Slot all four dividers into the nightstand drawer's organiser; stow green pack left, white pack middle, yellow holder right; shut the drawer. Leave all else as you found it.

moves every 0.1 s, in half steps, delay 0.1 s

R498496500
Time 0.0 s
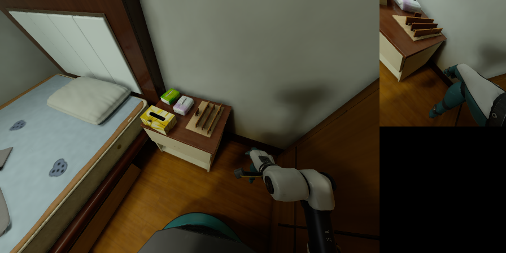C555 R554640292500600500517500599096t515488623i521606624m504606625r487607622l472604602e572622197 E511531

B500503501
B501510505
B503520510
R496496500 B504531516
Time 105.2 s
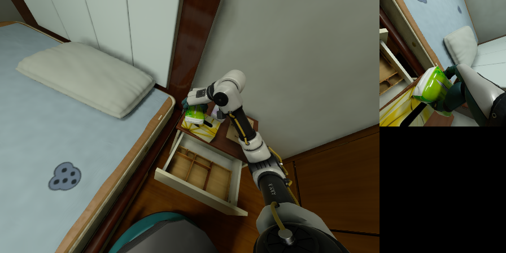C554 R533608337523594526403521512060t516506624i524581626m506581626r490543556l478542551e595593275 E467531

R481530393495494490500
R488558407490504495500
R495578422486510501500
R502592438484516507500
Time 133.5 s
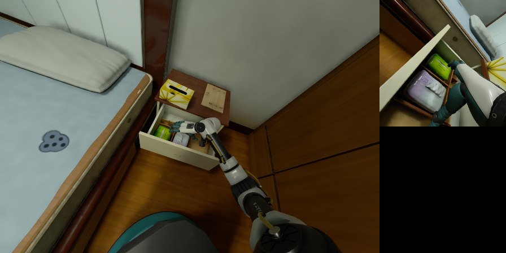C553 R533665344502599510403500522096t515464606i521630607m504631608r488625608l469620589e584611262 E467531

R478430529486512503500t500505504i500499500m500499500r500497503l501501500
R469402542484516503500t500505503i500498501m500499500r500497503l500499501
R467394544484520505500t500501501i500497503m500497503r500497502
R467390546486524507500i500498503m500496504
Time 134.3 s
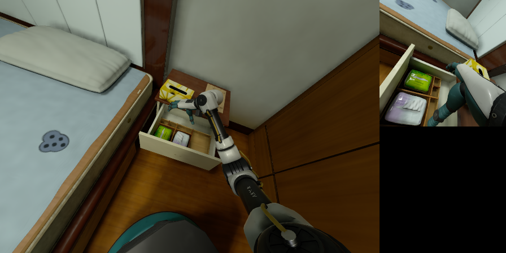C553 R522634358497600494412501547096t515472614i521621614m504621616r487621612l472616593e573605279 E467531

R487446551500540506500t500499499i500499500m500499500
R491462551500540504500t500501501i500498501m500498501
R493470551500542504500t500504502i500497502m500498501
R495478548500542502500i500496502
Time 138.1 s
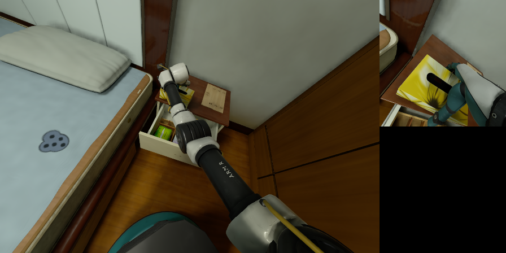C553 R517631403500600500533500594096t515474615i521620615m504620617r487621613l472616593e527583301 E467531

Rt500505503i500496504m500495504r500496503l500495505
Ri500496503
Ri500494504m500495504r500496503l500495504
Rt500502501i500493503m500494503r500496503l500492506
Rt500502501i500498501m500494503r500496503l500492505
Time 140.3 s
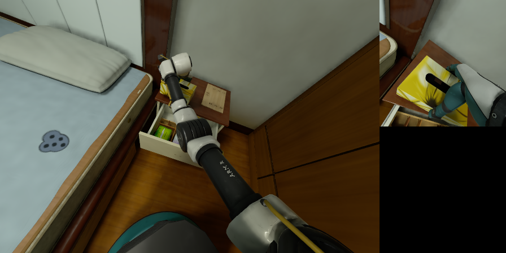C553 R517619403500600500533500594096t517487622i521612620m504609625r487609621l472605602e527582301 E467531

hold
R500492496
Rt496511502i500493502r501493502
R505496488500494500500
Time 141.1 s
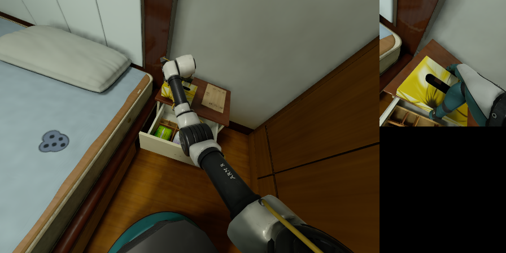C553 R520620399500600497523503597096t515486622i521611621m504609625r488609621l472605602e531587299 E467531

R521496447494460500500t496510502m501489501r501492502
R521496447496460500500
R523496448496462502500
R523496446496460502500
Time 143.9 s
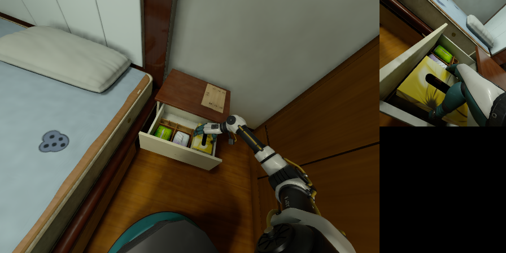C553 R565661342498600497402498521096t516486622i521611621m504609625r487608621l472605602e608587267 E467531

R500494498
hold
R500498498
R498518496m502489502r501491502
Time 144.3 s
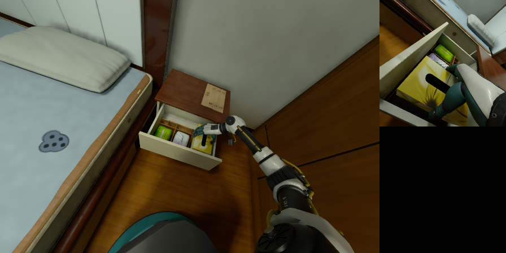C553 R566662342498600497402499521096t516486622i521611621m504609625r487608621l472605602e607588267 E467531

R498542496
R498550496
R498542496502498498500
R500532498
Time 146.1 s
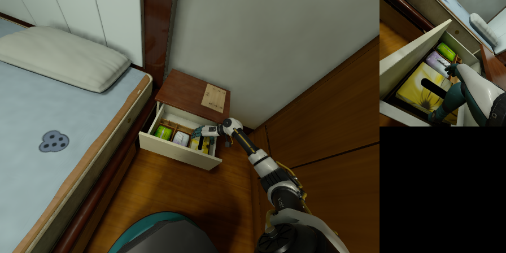C553 R565664342499600498402500520096t516480619i521614619m504614622r487614618l472610598e606590266 E467531

Ri500499501m500501499l500502499
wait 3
Rm500499500
R500494500
hold
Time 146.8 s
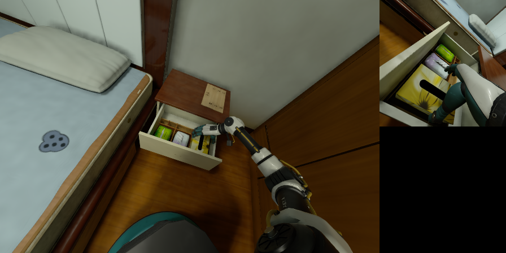C553 R565663342499600498402499520096t515480619i521613620m504615621r487615617l472612597e607589267 E467531

hold
hold
R491488491497506488500
R481480483496510476500
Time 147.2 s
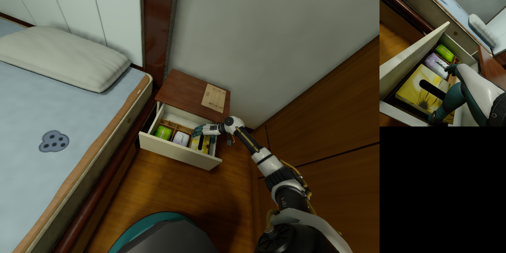C553 R564662341501600497402502521096t515480619i521613620m504614621r487615617l472612597e607589266 E467531

R470470476502516470500
R464466472508518467500
R464464466514520469500
R470466464518522473500
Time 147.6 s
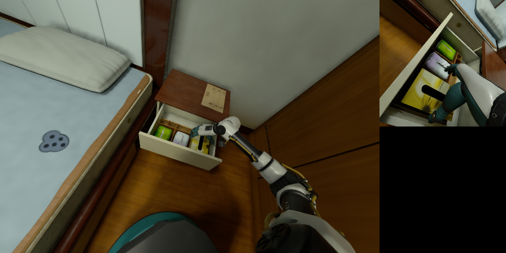C553 R560658337520598500407519531096t515480619i521613620m504614621r487615617l472612597e609588263 E467531

R478468461523522479500
R482468461527522480500
R485470459529522486500
R489472461529522490500
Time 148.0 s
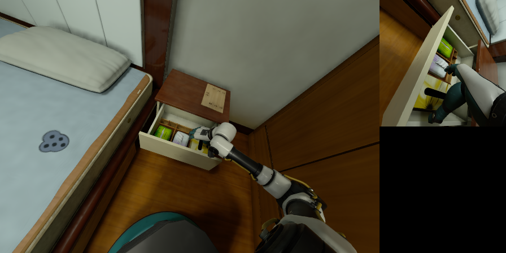C553 R556652330534593512416524549096t515480619i521613620m504614621r487615617l472612597e613588255 E467531

R493474460532524496500
R498476462532524500500
R499480460530524506500
R503484460531524508500
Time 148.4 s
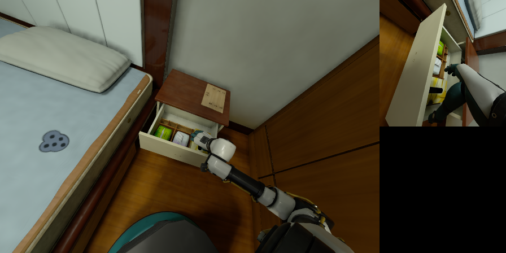C553 R556647322537589527427509568096t515480619i521613620m504614621r487615617l472612597e615591240 E467531

R505490460529524510500
R507494457529524512500
R507498457529522514500
R507500457527522516500
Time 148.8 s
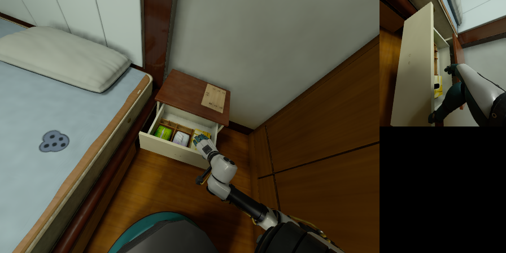C553 R560646315534587537438491578096t515480619i521613620m504614621r487615617l472612597e618594226 E467531

R505504456527522518500
R503508456527522518500
R499516452527520518500
R495524448527520520500
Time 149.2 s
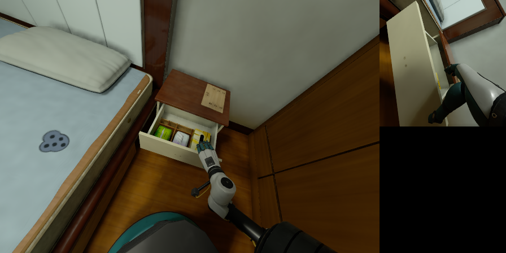C553 R562648307528583547453469583096t515480619i521613620m504614621r487615617l472612597e614595209 E467531

R491532446527518520500
R489536449527516520500
R487540455529512522500
R488544463530508524500
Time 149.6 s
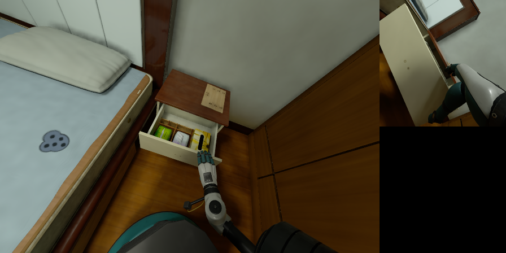C553 R561655297523578559469448580096t515480619i521613620m504614621r487615617l472612597e607596196 E467531

R490548475530504528500
R493548486528500530500
R498548496524496531500
R500546502520496531500
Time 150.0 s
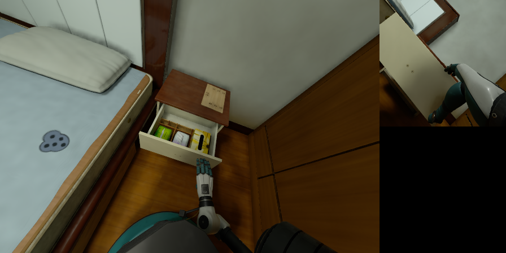C553 R559666293508567573485428568096t515480619i521613620m504614621r487615617l472612597e601602196 E467531

R502538506516494529500
R500528506511494523500
R500514504507496514500
hold
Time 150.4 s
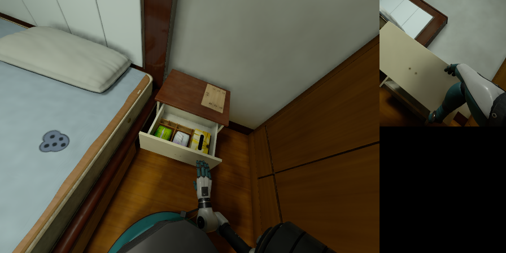C553 R558672294495562578495422562096t515480619i521613620m504614621r487615617l472612597e600605200 E467531

hold
hold
R505496512
R507496524
R510496533502502500500
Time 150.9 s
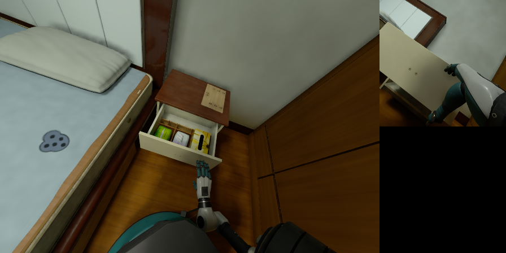C553 R559673296494562578495421562096t515480619i521613620m504614621r487615617l472612597e600606202 E467531

R508498536502506500500
R509498546502508500500
R512498559500510500500
R515498575500512500500r498502499
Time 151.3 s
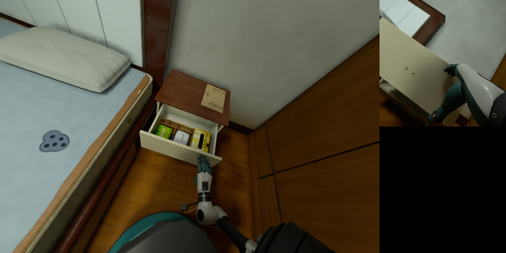C553 R560672302497560580497420560096t515480619i521613620m504614621r489613617l472612597e599608205 E467531

R517500587500514500500r497503499
R518500595500514502500
R520500599500516502500r497504499
R520498599500518500500r497504499
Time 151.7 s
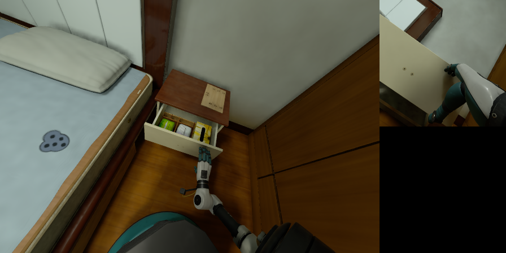C553 R563673319505558581503419558096t515480619i521613620m504614621r488613617l472612597e594615218 E467531

R520498599500518500500m499501501
R520498599498518500500r498503499
R522500599498516500500
R522500595500516500500m499503500r501499500
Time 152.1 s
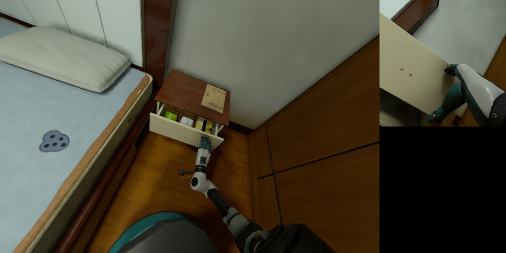C553 R566673338515557581510418556096t515480619i521613620m504613621r486617616l472612597e586620231 E467531

R519500587500516500500
R517498577498514502500r502498501
R514498563498512502500m499503500
R511498549498508500500
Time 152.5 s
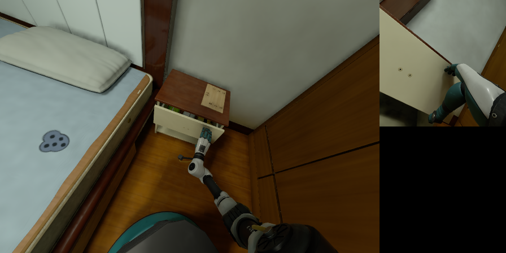C553 R568673352522555580515417553096t515480619i521613620m504614621r487616617l472612597e580622241 E467531

R510498537498506500500i500501500m499503500
R508496530
R507496524498504502500
R507496522i501500499
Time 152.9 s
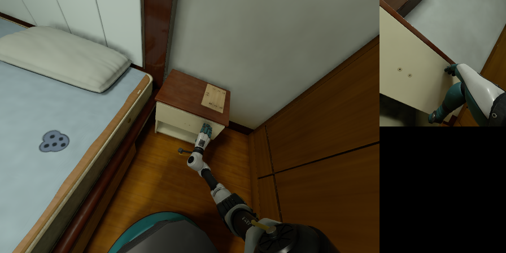C553 R569673360526555579517416552096t515480619i521614620m504614621r488615617l472612597e576622249 E467531

R507496520
hold
R505496512
Rm499504500
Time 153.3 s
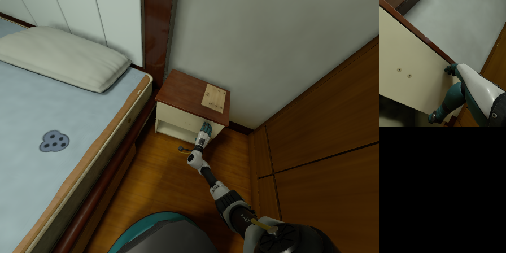C553 R570673362527554580517416551096t515480619i521613619m504613621r488615617l472612597e575622251 E467531

Ri501502500
hold
R500494498m499505500
R494488474m499505499
R487484449m499505499
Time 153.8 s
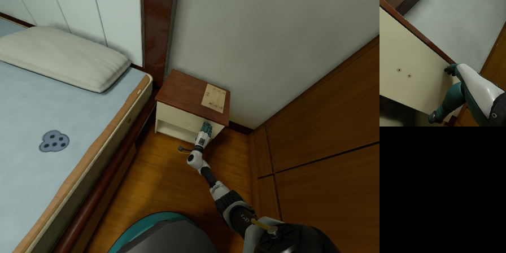C553 R570672361527555579518416552096t515480619i522614619m503617621r488615617l472612597e576622249 E467531

R480482427i499500500m500500499
R475480425i499499500m501497500
R478482433
R483486445
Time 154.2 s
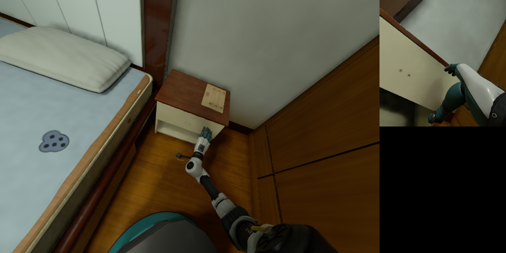C553 R563669348527556578518417553096t515480619i521614619m504616620r488615617l472612597e576622238 E467531

R487488453
R490490467
R495492482
hold
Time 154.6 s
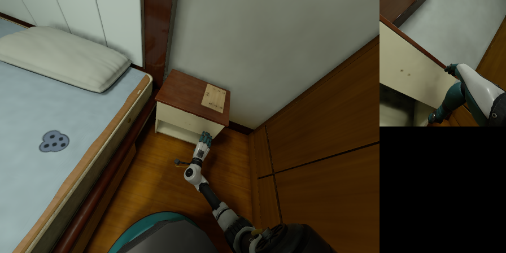C553 R565668340526556578518417553096t515480619i521614619m504615621r488615617l472612597e581622229 E467531

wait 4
R498496500
hold
hold
R500496500
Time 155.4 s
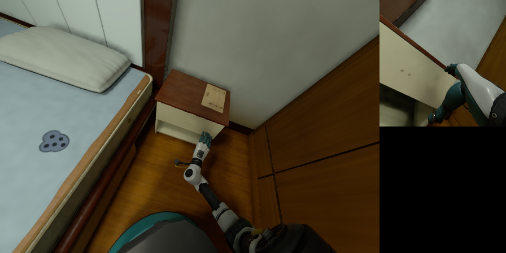C553 R564668340526556579518417553096t515480619i521614619m504615621r488615617l472612597e581622229 E467531

hold
hold
hold
hold
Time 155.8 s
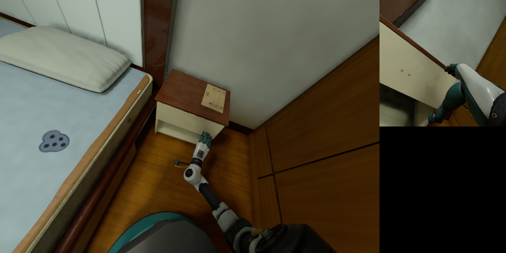C553 R564668340526556578518417553096t515480619i521614619m504615621r488615617l472612597e581622229 E467531

hold
hold
hold
hold
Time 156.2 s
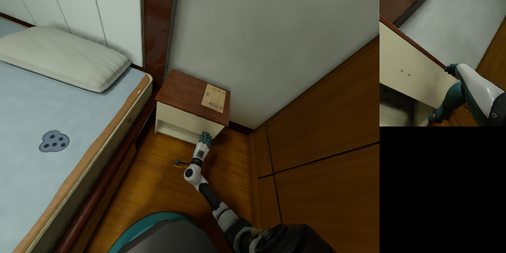C553 R565668340526556578518417553096t515480619i521614619m504615621r488615617l472612597e581622229 E467531

done
